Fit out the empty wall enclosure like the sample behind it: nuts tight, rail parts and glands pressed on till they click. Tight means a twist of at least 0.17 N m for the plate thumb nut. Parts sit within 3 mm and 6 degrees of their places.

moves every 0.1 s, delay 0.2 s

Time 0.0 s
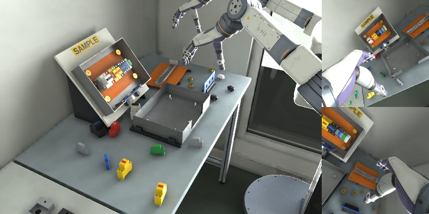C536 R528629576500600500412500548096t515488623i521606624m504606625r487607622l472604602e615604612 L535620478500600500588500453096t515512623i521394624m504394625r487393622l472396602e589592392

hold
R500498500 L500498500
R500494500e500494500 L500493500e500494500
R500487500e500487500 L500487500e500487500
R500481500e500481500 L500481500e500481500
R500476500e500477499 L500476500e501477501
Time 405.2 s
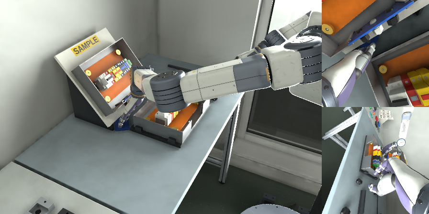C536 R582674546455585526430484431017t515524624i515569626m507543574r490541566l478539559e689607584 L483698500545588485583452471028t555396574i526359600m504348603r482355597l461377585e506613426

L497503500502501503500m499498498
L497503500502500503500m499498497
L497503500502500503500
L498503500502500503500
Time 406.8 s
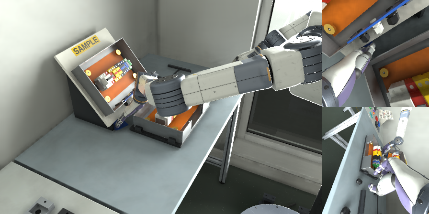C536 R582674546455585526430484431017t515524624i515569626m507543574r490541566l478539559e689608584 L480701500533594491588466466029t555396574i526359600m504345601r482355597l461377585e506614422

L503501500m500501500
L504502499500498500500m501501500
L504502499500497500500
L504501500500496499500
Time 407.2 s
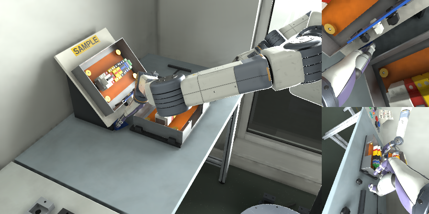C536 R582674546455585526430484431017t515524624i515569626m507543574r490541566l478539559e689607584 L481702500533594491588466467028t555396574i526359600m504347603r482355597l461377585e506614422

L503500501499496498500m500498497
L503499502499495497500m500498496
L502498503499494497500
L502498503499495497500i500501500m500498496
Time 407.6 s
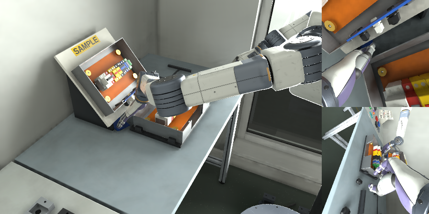C536 R582674546455585526430484431017t515524624i515569626m507543574r490541566l478539559e689608584 L482701501535594493590465473028t555396574i526359600m505348603r482355597l461377585e506614423

L502498503499495497500m499498496
L502499502499495497500m499498496
L502500502498495498500i501495494m499499495
L502500502498495499500m499498495
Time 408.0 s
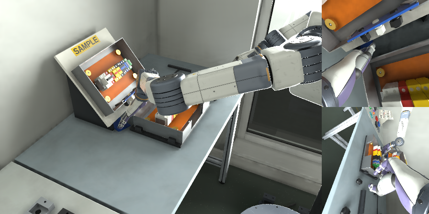C536 R582674546455585526430484431017t515524624i515569626m507543574r490541566l478539559e689608584 L483700502538592494590461480027t555396574i526362604m505347603r482355597l461377585e506614424

L502500502499495500500m498499495
L501500501499496500500m499501498
L501500501m500501502
Li500497496m500501504
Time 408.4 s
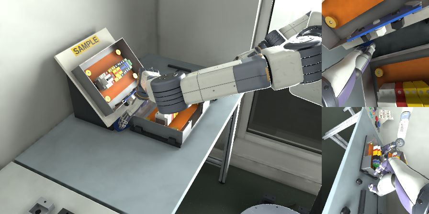C536 R582674546455585526430484431017t515524624i515569626m507543574r490541566l478539559e689608584 L484700503539592495591460487029t555396574i527360601m504345597r482355597l461377585e506615426

hold
hold
L500499499m501501502
L499496499m501502503
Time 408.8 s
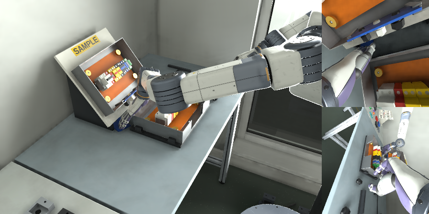C536 R582674546455585526430484431017t515524624i515569626m507543574r490541566l478539559e689607584 L484700503539592495591461488029t555396574i526360601m504345599r482355597l461377585e506615427

L499495502
L501497506
L502499506
L501500503
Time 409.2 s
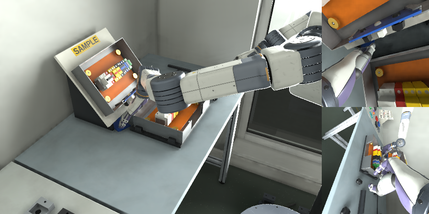C536 R582674546455585526430484431017t515524624i515569626m507543574r490541566l478539559e689608584 L484699504539592495591460488028t555396574i526360601m504347602r482355597l461377585e506614427

hold
hold
L500500500t501500500i500497497l499499498
Lt502501499i498506506
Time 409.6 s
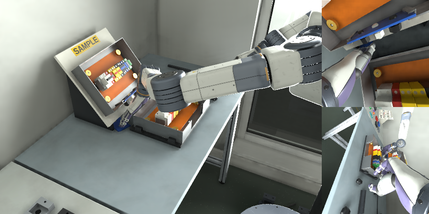C536 R582674546455585526430484431017t515524624i515569626m507543574r490541566l478539559e689608584 L485699504540592495591460488028t555396574i526360601m505347602r482355597l461377585e506614428

Li498506506
Lt502501499
Lt504503499i499504504
Lt505503499
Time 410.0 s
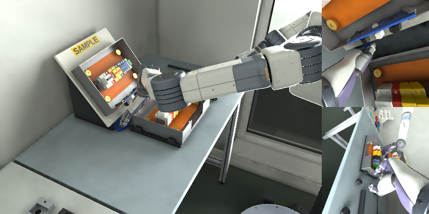C536 R582674546455585526430484431017t515524624i515569626m507543574r490541566l478539559e689608584 L485699504540592495591460488026t557397573i525364606m505347602r482355597l460378586e506614428

Lt506504499i499504503
Lt509505499i499506504
Lt510506499
Lt512507498i500503502
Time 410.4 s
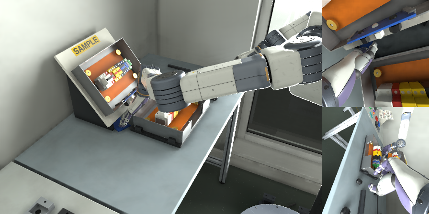C536 R582674546455585526430484431017t515524624i515569626m507543574r490541566l478539559e689608584 L485699504540592495591460488028t564402572i523370611m505347602r482355597l460378586e506614428

Lt513507498i500503502
Lt513508498i500503502
Lt512509498i500503502
Lt509507498i500503502
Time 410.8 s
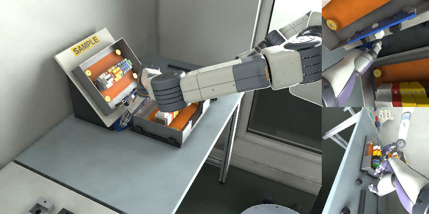C536 R582674546455585526430484431017t515524624i515569626m507543574r490541566l478539559e689608584 L485699504540592495591460488033t578409570i523374613m505347602r482355597l460378586e506614428

L499500501501499500500t506505498i500503502
Lt504503496i500503502
L499500502501498500500t502499494i500503502
Lt502498492i500503502
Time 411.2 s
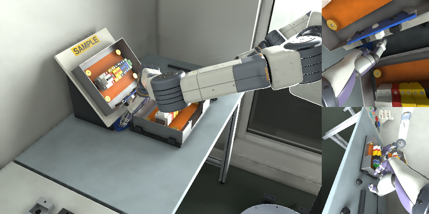C536 R582674546455585526430484431017t515524624i515569626m507543574r490541566l478539559e689608584 L484699505540592496591460488040t589418567i523378616m505347602r482355597l460378586e506615428

L499500503501498500500t501497492i500503502
Lt501497492
L497498504501498500500t501498494
L496498504501497500500t501499495
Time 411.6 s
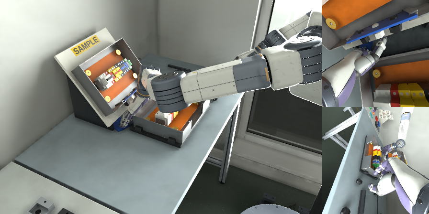C536 R582674546455585526430484431017t515524624i515569626m507543574r490541566l478539559e689608584 L485699505540592497591460490038t592417562i523382618m505347602r482355597l460378586e507615428

Lt501499495i500499500
Lt501499495
Li500498499
Lt501499495
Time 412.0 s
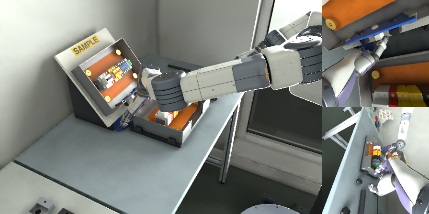C536 R582674546455585526430484431017t515524624i515569626m507543574r490541566l478539559e689608584 L484699506540592498591460491041t595420561i523381618m505347602r482355597l460378586e507615429

hold
L498498500501501500500
L499498498501502500500
L499498497501503500500
L499499496502503500500e498495495
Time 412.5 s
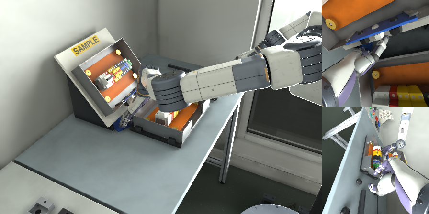C536 R582674546455585526430484431017t515524624i515569626m507543574r490541566l478539559e689607584 L484700506540592497591460490042t596421560i523381618m505347602r482355597l460377586e507615428

L499499496502503500500e498496495
L499499496501503500500t500499497
L499500497500503500500
L500501497499503499500t500499497
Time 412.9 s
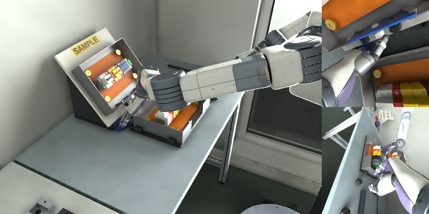C536 R582674546455585526430484431017t515524624i515569626m507543574r490541566l478539559e689607584 L484699504540592496590460485042t597421558i523381618m505347602r482355597l460377586e506614427

L500501497499503499500
L500500498499503500500t500499498
L499500498499503500500
L500500498499503500500
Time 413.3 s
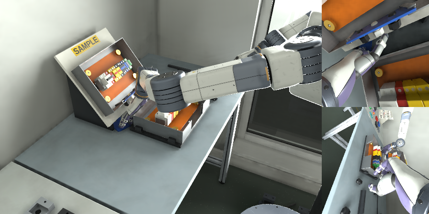C536 R582674546455585526430484431017t515524624i515569626m507543574r490541566l478539559e689608584 L484699503541591492589459481041t597420555i523381618m505347602r482355597l460377586e506614426

hold
hold
hold
L500501500500501500500
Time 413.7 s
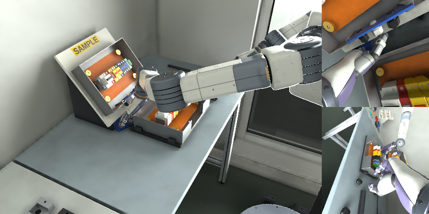C536 R582674546455585526430484431017t515524624i515569626m507543574r490541566l478539559e689608584 L484699502540591490588459478041t597419554i523381618m505347602r482355597l460377585e506614426

L499501499501502500500
L499501498502503501500
L500501497502504501500
L500501497502504501500
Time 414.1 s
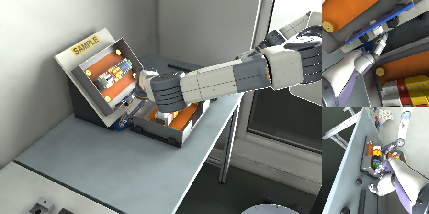C536 R582674546455585526430484431017t515524624i515569626m507543574r490541566l478539559e689608584 L484700502540591490588459476040t597419554i523381618m504347602r482355597l460377585e506614426

L499501497502504501500
L499502498503504501500i500498499
L499502499503504500500i499497498
L499501499503504500500
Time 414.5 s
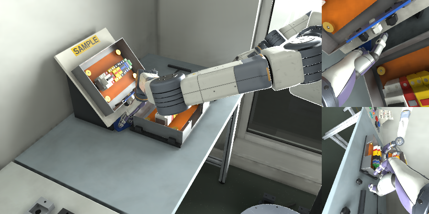C536 R582674546455585526430484431017t515524624i515569626m507543574r490541566l478539559e689608584 L483700501537592491587461470040t597419554i523381618m504347602r482355597l460377585e506614423

L499501499504504500500i499497498m501500500
L499502500504503500500
L500502501504502500500i500497498
L500501501503501500500i500497498
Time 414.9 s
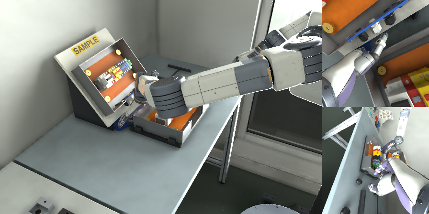C536 R582674546455585526430484431017t515524624i515569626m507543574r490541566l478539559e689608584 L483701501537593494585464462041t597419554i523380617m503346602r482355597l460377585e506614420

L500501502503501500500
L500501503503501500500
L501501503503501500500i501497498
L501501503
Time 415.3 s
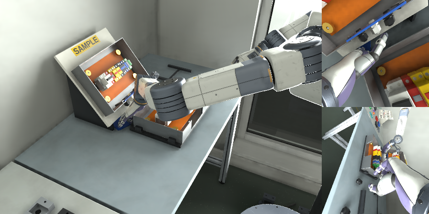C536 R582674546455585526430484431017t515524624i515569626m507543574r490541566l478539559e689608584 L483701501536593497585466460041t597419554i523380617m503346601r482355597l460377585e506615419

L501501504501500500500
L502501505
L502500504i499498499
L502500504i499497498
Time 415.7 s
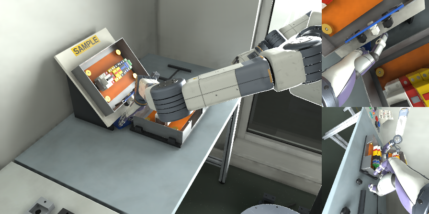C536 R582674546455585526430484431017t515524624i515569626m507543574r490541566l478539559e689608584 L483701503536593499585467459041t597419554i524380617m504346601r482355597l460376585e507615418

L502500504
L502500504i499497498
L502500504i499497498
L502500504499500500500
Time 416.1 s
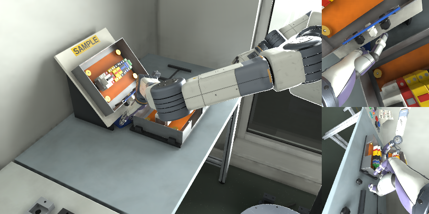C536 R582674546455585526430484431017t515524624i515569626m507543574r490541566l478539559e689608584 L484701505536593499585467459042t597419554i523379617m503346601r482355597l460376585e507616420

L502500504i499497498
L502500504498501499500
L502500504i500498499
L502500505499500500500i501499500m501501501
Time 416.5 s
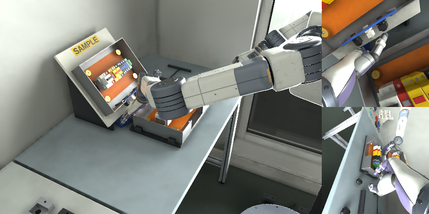C536 R582674546455585526430484431017t515524624i515569626m507543574r490541566l478539559e689608584 L485701506536593499585467459043t597419554i522378616m503346601r482355597l460376585e507616421

L502501505499500500500i501501501
L502501504i501502501
Li500502501
hold
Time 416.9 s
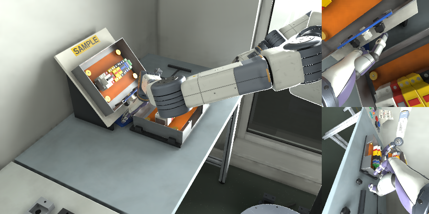C536 R582674546455585526430484431017t515524624i515569626m507543574r490541566l478539559e689608584 L486701508536593497585466460042t597419554i523379617m503346601r482355597l460376585e507616424

hold
L501500500
L500499498499500499500
L499498497499499499500
L499498496
L499498496500499500500
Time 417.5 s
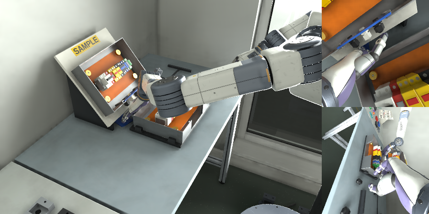C536 R582674546455585526430484431017t515524624i515569626m507543574r490541566l478539559e689608584 L486701508536593496585466460042t597419554i523380617m505346601r482355597l460376585e507616424

L499499497
L499500497
L499501497
L499502497
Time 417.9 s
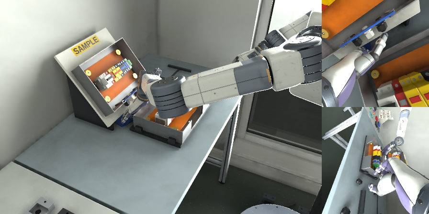C536 R582674546455585526430484431017t515524624i515569626m507543574r490541566l478539559e689608584 L485700506536593497585466461041t597419554i523380617m505347602r482355597l460376585e506616423

L500502498i500501501
L499503499501500500500i499503502
L498503499503501500500
L498504499503502500500
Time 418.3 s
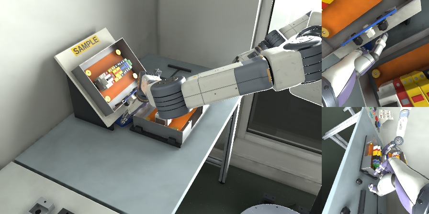C536 R582674546455585526430484431017t515524624i515569626m507543574r490541566l478539559e689608584 L485701505536593497585466461041t597419554i523380617m505347602r482355597l460376585e507616422

L499504500i499500500
L501504502i499497498e500499503
L502504504i500497498e499497507
L503503505e500500506
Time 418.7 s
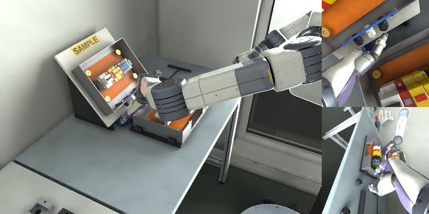C536 R582674546455585526430484431017t515524624i515569626m507543574r490541566l478539559e689608584 L484701505535594500585468458040t597419554i522382619m504347602r482355597l460376585e507616420

L503503505i503497498
L503502504498500498500i504497498
L503502504i505497498
L503501505i501497498
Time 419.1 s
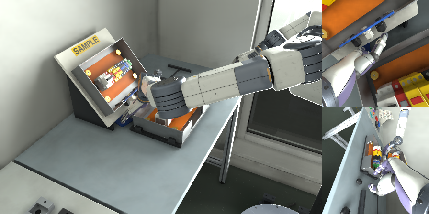C536 R582674546455585526430484431017t515524624i515569626m507543574r490541566l478539559e689607584 L485701507535594500585468459040t597419554i522382619m504346601r482355597l460376585e507616422

L503501505i498497498
L502501504
L501501502
hold
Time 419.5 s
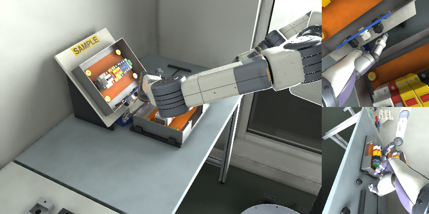C536 R582674546455585526430484431017t515524624i515569626m507543574r490541566l478539559e689607584 L486702509536593499585467459040t597419554i523383619m503345600r482355597l460376585e507616424

hold
Lt501500499m502503504
Lm503502503
Lt501501500
Lt501502502m503504505
Lm502505506
Lm501504505
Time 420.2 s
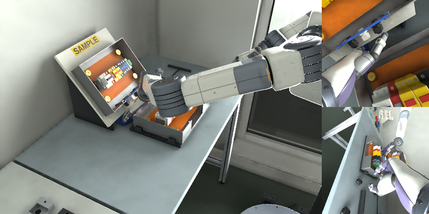C536 R582674546455585526430484431017t515524624i515569626m507543574r490541566l478539559e689607584 L486701509536593499585467459040t598419553i522383619m505345600r482355597l460376585e507616424

Lt501501500m500502502
Lt501501500m499499498
L501502500499500499500t501501500m498498497
Lt501502501m497499498
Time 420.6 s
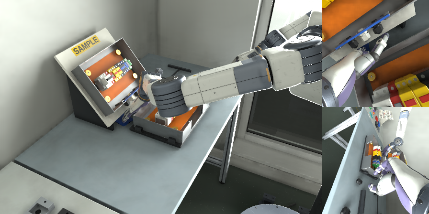C536 R582674546455585526430484431017t515524624i515569626m507543574r490541566l478539559e689607584 L486701509535594499585467459042t599421555i523383619m505346602r482355597l460376585e507616424

Lm497501501
Lt501502501m497503504
Lt501501500m498504505
L500500500499500499500t501501499m499505506
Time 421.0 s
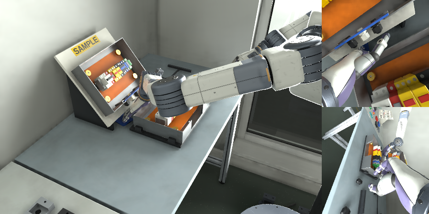C536 R582674546455585526430484431017t515524624i515569626m507543574r490541566l478539559e689607584 L487702509536593498585467459045t600423556i522383619m504345599r482355597l460376585e507616424

L500500500498499498500m500506507
L500500500t501501500
L501500500498499498500t501501500m501505506
L502500499498499498500t501501500m501504504
L501500500498498497500t501502501m500502502
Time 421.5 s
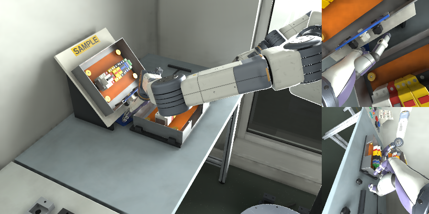C536 R582674546455585526430484431017t515524624i515569626m507543574r490541566l478539559e689607584 L486701509536593498585466460045t601424555i522383619m504346602r482355597l460376585e507616425

L501500500498498497500t501502501m499500500
L501500500497499498500m498501500
L501500500497499498500t501502500m496501500
L500500500498499498500m495501501
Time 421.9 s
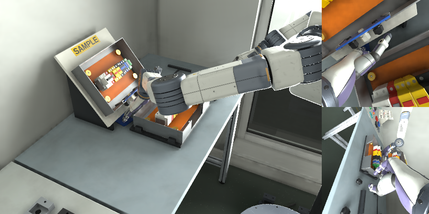C536 R582674546455585526430484431017t515524624i515569626m507543574r490541566l478539559e689607584 L487700509538592496585464463047t603426556i522383619m506346602r482355597l460376585e507616426

L500500500t501501499m495502503
Lt501501498
Lm498502503
Lm501503504
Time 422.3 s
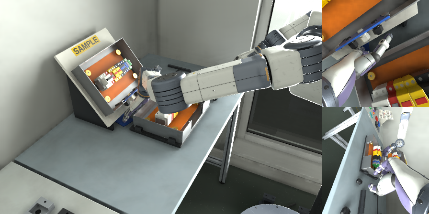C536 R582674546455585526430484431017t515524624i515569626m507543574r490541566l478539559e689607584 L487700509539592494585462464049t604428556i522383619m503346600r482355597l460376585e507615427

Lt501501498m503504505
L500499499498499499500m505501502
L501497500497500498500t501500498m505499498
L501496501497500498500t501500498m504498497
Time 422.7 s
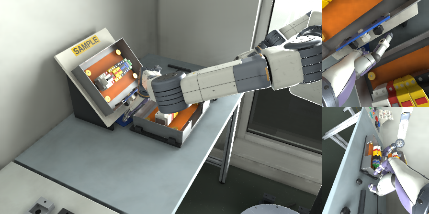C536 R582674546455585526430484431017t515524624i515569626m507543574r490541566l478539559e689607584 L487700509539592494585462465049t605429554i522383619m504346602r482355597l460376585e507615427

L500495501497500499500t501501499m501497497
L499496499t501502501m497497497
L498498497498501500500t501502501m496498497
L498499495497501500500t501502500
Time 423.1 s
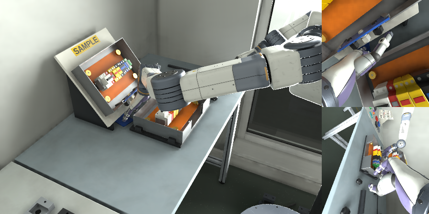C536 R582674546455585526430484431017t515524624i515569626m507543574r490541566l478539559e689607584 L487698509540591490585459467051t606430552i522383619m508345600r482355597l460376585e506615429

L498499496497501500500t501502500m499498497
Lm500497497
Lt501501499
Lt501501499m500498497
